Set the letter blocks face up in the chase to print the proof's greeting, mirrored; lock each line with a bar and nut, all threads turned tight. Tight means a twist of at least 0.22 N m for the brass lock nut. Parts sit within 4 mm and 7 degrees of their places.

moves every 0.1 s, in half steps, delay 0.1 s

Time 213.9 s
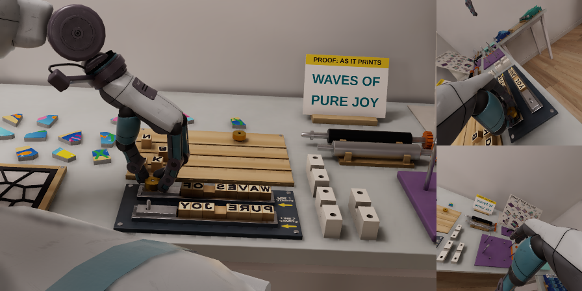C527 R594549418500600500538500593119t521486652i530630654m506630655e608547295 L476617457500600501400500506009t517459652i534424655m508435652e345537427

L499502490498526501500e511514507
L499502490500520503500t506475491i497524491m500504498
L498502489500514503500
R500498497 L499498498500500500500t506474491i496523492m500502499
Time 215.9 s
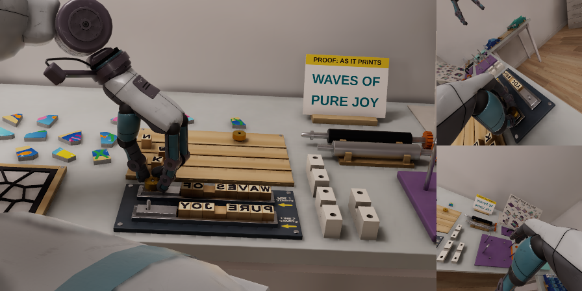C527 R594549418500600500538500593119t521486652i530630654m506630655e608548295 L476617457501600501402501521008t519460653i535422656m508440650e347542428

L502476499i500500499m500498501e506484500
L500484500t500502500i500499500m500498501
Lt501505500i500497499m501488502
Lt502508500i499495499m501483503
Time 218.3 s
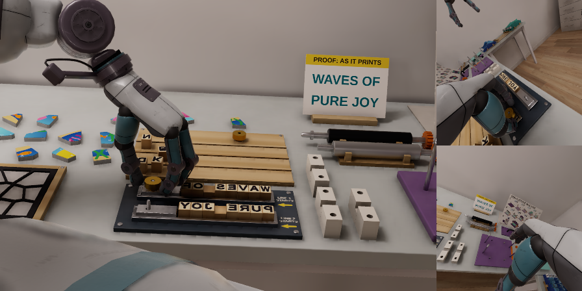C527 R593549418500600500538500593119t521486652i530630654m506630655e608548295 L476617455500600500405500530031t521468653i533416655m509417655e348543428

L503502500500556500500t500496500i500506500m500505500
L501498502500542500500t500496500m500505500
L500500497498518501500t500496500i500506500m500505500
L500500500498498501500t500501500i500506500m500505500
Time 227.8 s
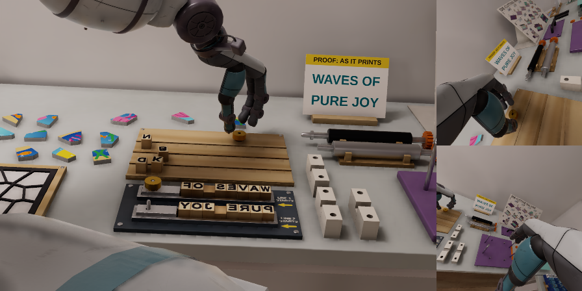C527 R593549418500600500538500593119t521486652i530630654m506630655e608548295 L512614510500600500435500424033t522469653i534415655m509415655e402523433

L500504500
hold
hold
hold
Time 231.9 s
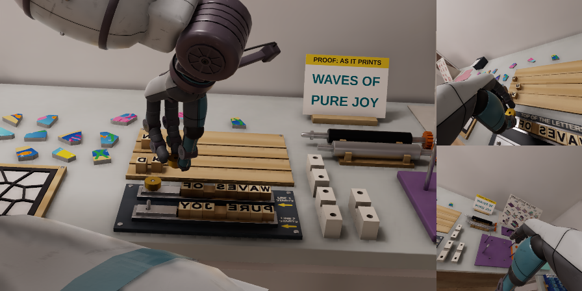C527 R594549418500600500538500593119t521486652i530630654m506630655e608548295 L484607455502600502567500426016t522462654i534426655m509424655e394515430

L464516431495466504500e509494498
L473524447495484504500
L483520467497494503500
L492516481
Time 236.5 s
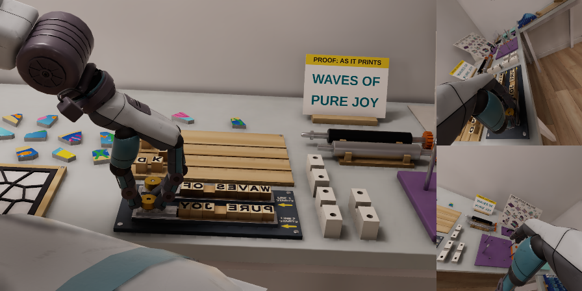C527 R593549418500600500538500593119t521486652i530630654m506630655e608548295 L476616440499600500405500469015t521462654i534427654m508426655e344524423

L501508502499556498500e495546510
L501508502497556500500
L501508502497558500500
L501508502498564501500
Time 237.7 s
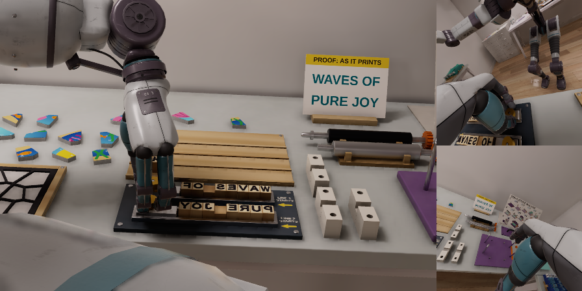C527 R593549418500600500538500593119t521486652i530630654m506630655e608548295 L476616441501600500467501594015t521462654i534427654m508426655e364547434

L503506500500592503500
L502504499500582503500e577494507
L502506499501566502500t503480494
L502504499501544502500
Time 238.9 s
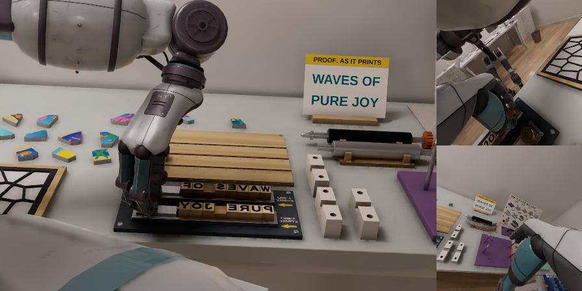C527 R594549418500600500538500593119t521486652i530630654m506630655e608548295 L476616440500600500536500593016t522463654i535426654m508425655e385547437

L500500500500434500500t500500499i500499500m500499500e446500496
L500500500499416498500t500501500i500499500m500498500
L498500501499406498500t501504500i499496500m500495500e410500487
L497500500499404498500t500506500i499492500m500492500
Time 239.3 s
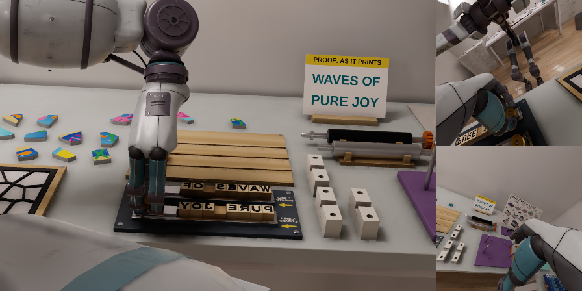C527 R594549418500600500538500593119t521486652i530630654m506630655e608548295 L476617440499600500494500600020t521465654i535424655m508424655e376547436

L499498498500402497500e398486477
L499500498500402497500t500500499i500496500
L500500500500404497500e409476470
L498500501500406497500t500498500m501500500e421468470
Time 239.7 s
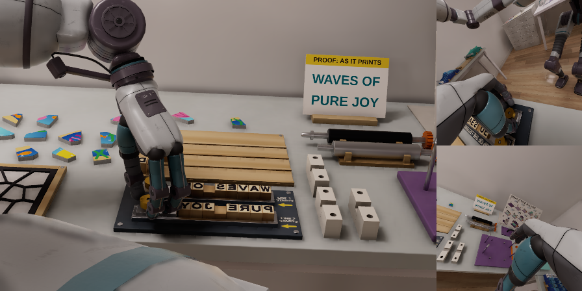C527 R594549418500600500538500593119t521486652i530630654m506630655e608548295 L476617440498600500426499568032t522469653i534416655m508416655e357545432

L498500501499414496500e436458471
L500498500500422497500
L500498500500430497500
L500500500502438499500e484442482
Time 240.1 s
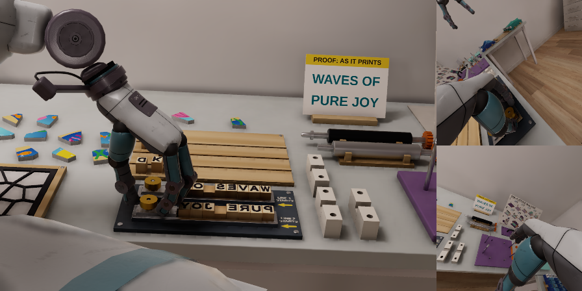C527 R593549418500600500538500593119t521486652i530630654m506630655e608548295 L476617441499600499401499515031t522468653i534416655m509416655e345537426

L499502498502444499500
L499500498502446499500e492476491
L499500498502444499500e486508496
L498500501503440500500
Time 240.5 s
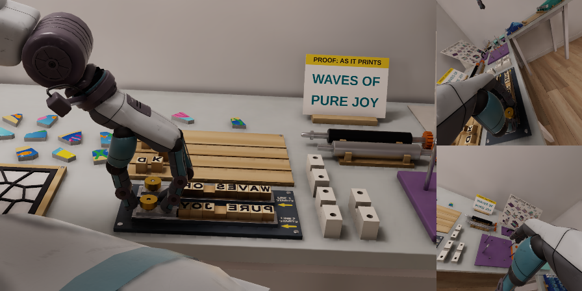C527 R594549418500600500538500593119t521486652i530630654m506630655e608548295 L476617441500600499403499475031t522468653i534416655m509416655e343528423

L498500501501438502500
L501498502501432502500
L503498500502424499500
L502500499503416500500e554500523
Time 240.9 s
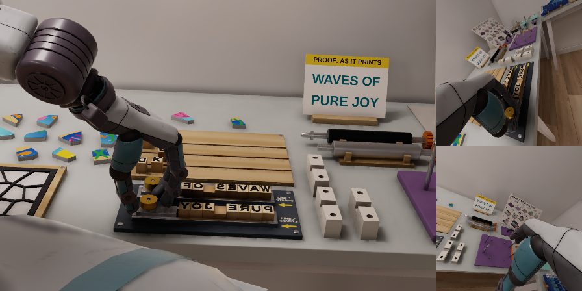C527 R594549418500600500538500593119t521486652i530630654m506630655e608548295 L476617441500600499424499435031t522468653i534416654m509416655e343530424

L500498500501408502500
L503498500501404502500e598484529
L503500500501404502500
L503500500501404504500e614490526
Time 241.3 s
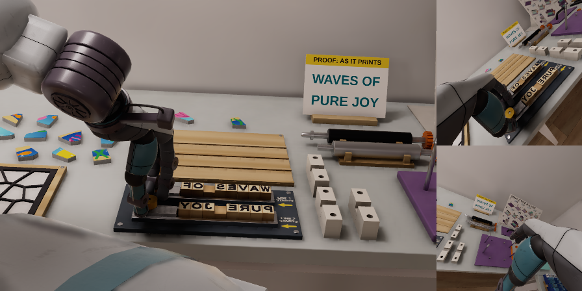C527 R593549418500600500538500593119t521486652i530630654m506630655e608548295 L476616441502600499479499402031t522468653i534416654m509417655e356530429

L500500500500404506500
L502500499500404506500t500496500i500503500m500504500e608504518
L500502497501404504500t500494500i500505500m500506500e604498511
L502500499501412504500m500506500e589494505
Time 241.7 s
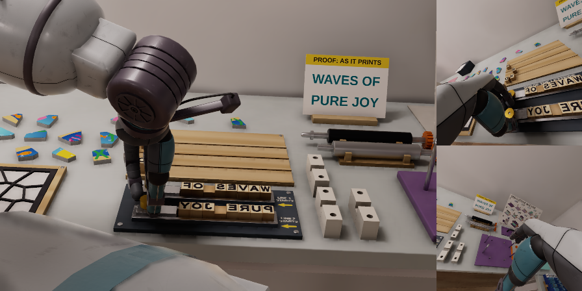C527 R593549418500600500538500593119t521486652i530630654m506630655e608548295 L476616441502600499544499410027t522466653i534418655m509419655e377530434

L500500500498430504500t500498500i500505500m500506500
L499500498498450504500t500500499i500505500m500506499e544504502
L499500498498468504500i500505500m500501499
L500500497500492503500i500505500
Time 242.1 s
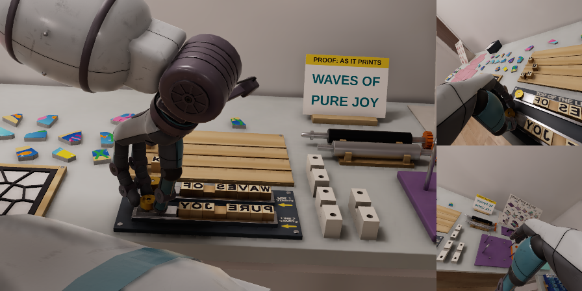C527 R594549418500600500538500593119t521486652i530630654m506630655e608548295 L476616441501600500578499437021t521465654i534424655m510424655e389530435

L500502500498518501500t501497500i499501500m499504499
L500500500500546500500t501491498i499503498m499506498
L500500500500570500500t501487497i498506497m499508497e451484495
L499500498500584500500
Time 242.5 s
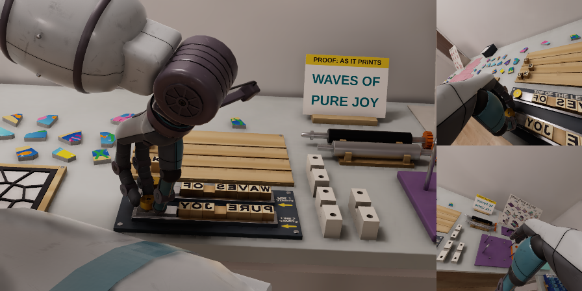C527 R594549418500600500538500593119t521486652i530630654m506630655e608547295 L476617441500600500567500426018t522464653i534426654m509425654e388530435

L499500498500590500500t500487497m500507498e417484489
L498500501500592497500t499485496i499507498m500507497
L498500501500592497500t499484495i499508498m500508497e395496482
L498500501500592497500
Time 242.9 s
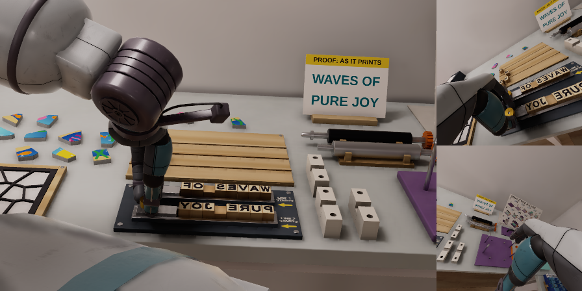C527 R594549418500600500538500593119t521486652i530630654m506630655e608548295 L476617441499600500510500401016t523463653i534426654m509427654e373527433

L498502501499592498500t498484495m500507497e397506475
L498502501499592498500
L498502501499592498500e413508472
L498502501500588497500
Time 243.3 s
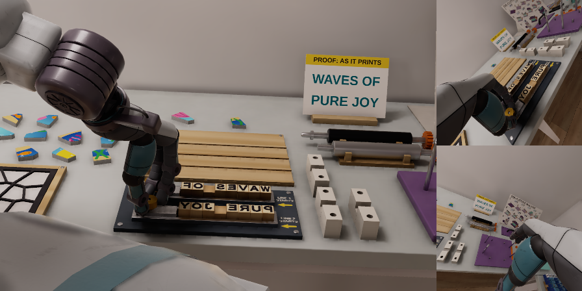C527 R594549418500600500538500593119t521486652i530630654m506630655e608548295 L476617441499600500448499415015t523462653i534426654m509427654e354527428

L498502501497580497500
L498502501497572497500e466498485
L500502503497564500500
L500502503499558498500
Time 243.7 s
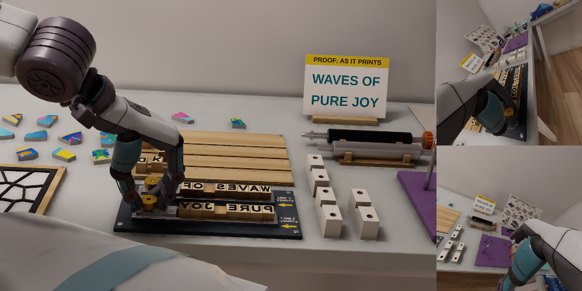C527 R593549418500600500538500593119t521486652i530630654m506630655e608548295 L476617440499600500414500450015t522462653i534426654m509426654e343528424

L500502503499556498500e497506500
L500502503499556498500t497485495e503508503
L501502502497556500500
L501502502497556500500
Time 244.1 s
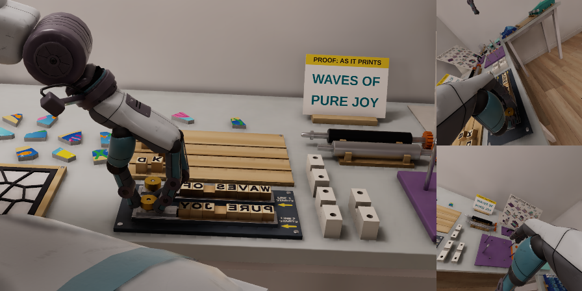C527 R593549418500600500538500593119t521486652i530630654m506630655e608548295 L476617441500600501400500493015t522462652i534426654m509426654e343528424

L501502502497560500500e518554518
L501502502498568501500
L501502502498576501500
L501502502498584501500e562546529
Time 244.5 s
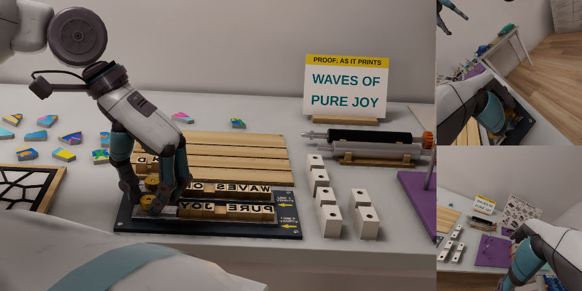C527 R593549418500600500538500593119t521486652i530630654m506630655e608547295 L476617440500600501407500537015t521462652i534426654m509426654e345537427

L501502502498588501500
L503500500498592501500e589522529
L503500500498592501500
L503500500500592503500e599506523
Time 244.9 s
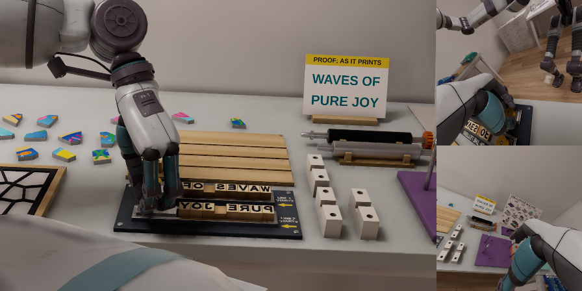C527 R593549418500600500538500593119t521486652i530630654m506630655e608548295 L476617440501600500446501584015t520462652i534426654m509426654e358545432

L503500500500592503500
L503500500501592504500e597498514
L503500500501588504500
L503500500501574504500e571492505
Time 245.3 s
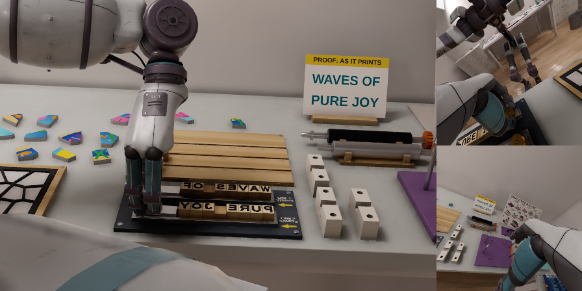C527 R593549418500600500538500593119t521486652i530630654m506630655e608548295 L476617441501600500507500600015t520462652i534426654m509426654e376547436

L502500499500554503500
L502500499500530503500
hold
hold
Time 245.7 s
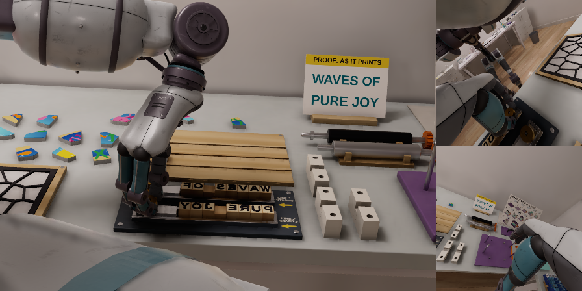C527 R594549418500600500538500593119t521486652i530630654m506630655e608548295 L476617441500600499539500592015t520462652i534426654m509426654e386547437

L502498499501496502500t499491498i499505498m500504499
L502498499503490500500t500497499i500502499m500501499
L502498499502476499500t500501500i500499500m500500499e480494498
L502498499500458500500m500499500
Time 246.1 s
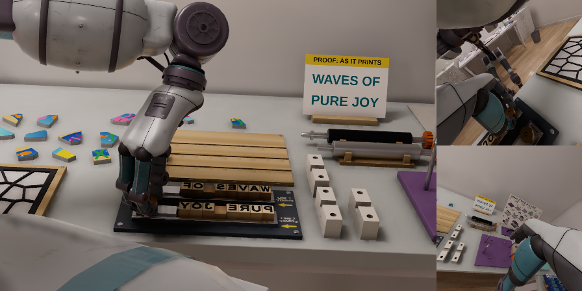C527 R594549418500600500538500593119t521486652i530630654m506630655e608548295 L476617440500600500536500593016t520463652i534426654m509426654e386546437

L502500499500434500500i499499500e446502496
L500502500499416498500t500500499m500499500
L498500501500406497500t500502500i500498500m500497500e407500487
L497500500500404497500t501505500i500492500m500493500
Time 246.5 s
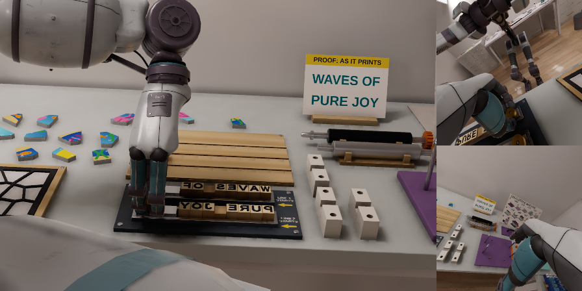C527 R594549418500600500538500593119t521486652i530630654m506630655e608548295 L477617440499600501487499599021t519465652i534424655m509424654e376547436

L497498500500404497500t502506501i500491500m500493500e398486477
L497502500499404496500t502503501i500495500m500495500
L498500501499404496500t501500501e409474470
L499500498500404497500t500498500
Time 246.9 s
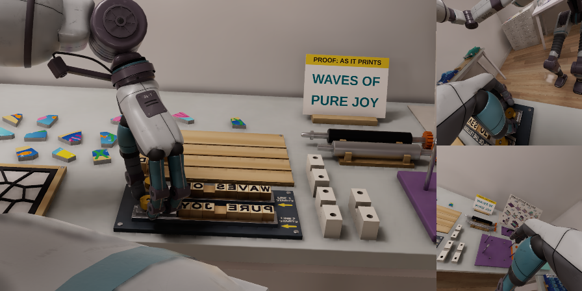C527 R594549418500600500538500593119t521486652i530630654m506630655e608548295 L476617440499600501427498569033t521470653i534416655m509417654e358544432

L500498500500412497500t500498500e437454472
L499498498502422496500
L498500501502432496500e469440476
L498500501500438497500
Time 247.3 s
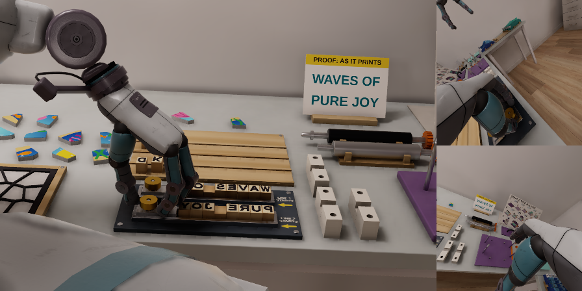C527 R593549418500600500538500593119t521486652i530630654m506630655e608548295 L476617441498600500402499522032t521468653i534416655m509417654e346536426

L500500500502444499500
L499500498502448499500e492478491
L499500498502446499500e486508496
L498500501502442499500
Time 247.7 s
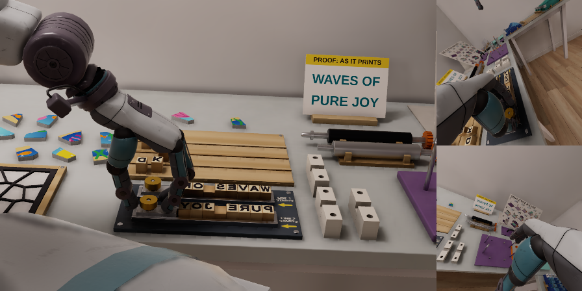C527 R594549418500600500538500593119t521486652i530630654m506630655e608548295 L476617440500600500403500477031t521468653i534416655m509417654e344526423

L498500501503438500500
L501498502501432502500
L502500499500424500500
L502498499502416499500e552502521
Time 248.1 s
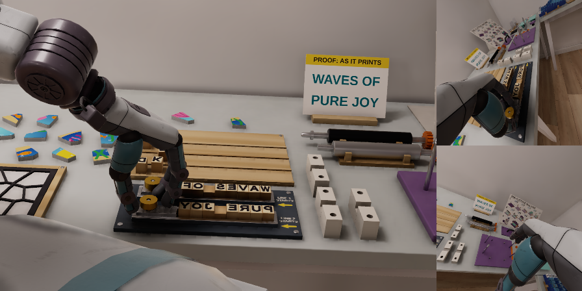C527 R593549418500600500538500593119t521486652i530630654m506630655e608548295 L476617441500600499423499436031t521468653i534416655m509417654e344528424

L500500500503410500500
L503498500503406500500e596490529
L502502499501404502500
L503500500501404504500e614488526
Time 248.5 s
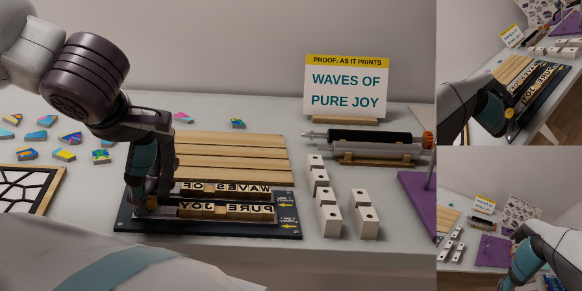C527 R593549418500600500538500593119t521486652i530630654m506630655e608548295 L476617441502600500476500403031t521468653i534416655m509417654e356529429

L500502500501404504500
L502498499501404504500t500497500i500503500m500502500e609498517
L500500497500404503500t500495500i500505500m500504500e604500511
L502500499500410503500t500495500i500505500m500504500e596480502
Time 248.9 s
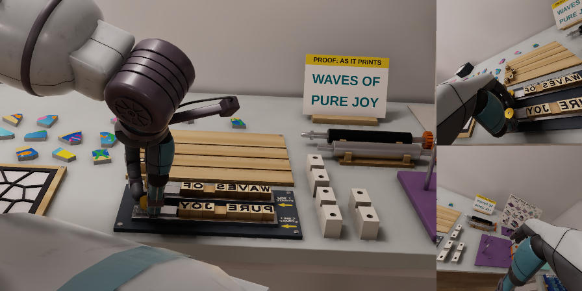C527 R594549418500600500538500593119t521486652i530630654m506630655e608548295 L476617441502600500542500409028t521467653i534418655m509418654e377529433

L502500499498428504500t500496500i500505500m500504500
L499500498498448504500t500501500i500505500m500504500e542510503
L497500500498468504500i500505500m500504500
L497500500500488503500i500505500m500499500
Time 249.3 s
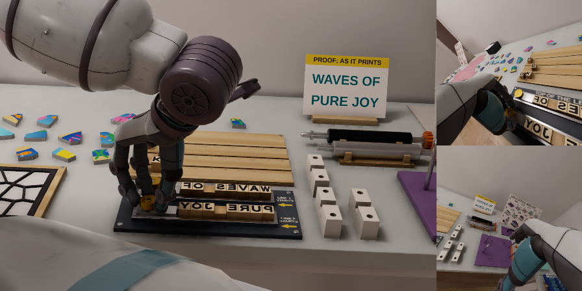C527 R594549418500600500538500593119t521486652i530630654m506630655e608548295 L476616441501600501576500436021t521463653i534423655m509421655e390528434

L502500499498516501500i500506500m500498500
L502500499500542500500t500498500i499501500m500501500
L500502500500568500500t501492498i499504498m500505498
L499500498500584500500t501486496i498507497m500508497e433480492
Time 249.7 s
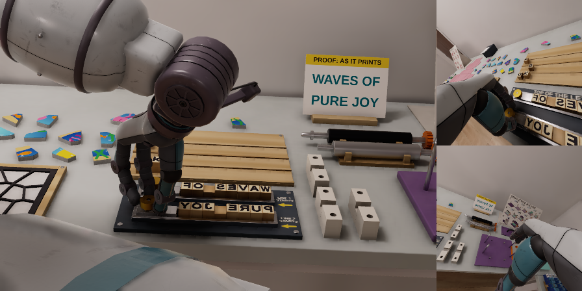C527 R594549418500600500538500593119t521486652i530630654m506630655e608548295 L476617441500600500568500426020t521465653i534426655m509422655e389528434

L499500498500592500500t501482495i498509497m500508497
L499500498500592500500e407490487
L497500500500592500500e399496484
L496500501500592500500
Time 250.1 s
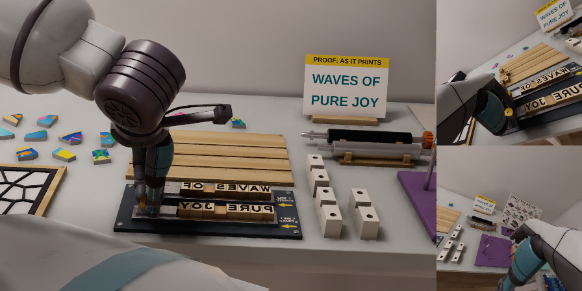C527 R594549418500600500538500593119t521486652i530630654m506630655e608548295 L477617441499600500511500401016t523462653i534428655m509424654e375526432

L496500501499594498500t499484495e394508475
L496500501499594498500
L497500503500592497500e407510472
L497502503500588497500
